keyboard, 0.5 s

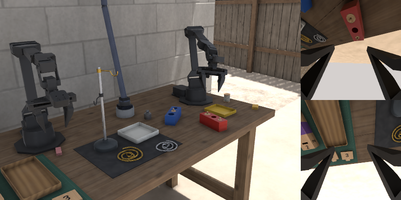R -324 373 840, 0 100 -1, 81 1 58, 66. L 291 399 1305, -7 82 -58, 98 15 11, 66. Camera 570, -1 32 95, 100 3 0

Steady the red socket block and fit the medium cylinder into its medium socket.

L> a48 f36 s3 k18 e3 l3
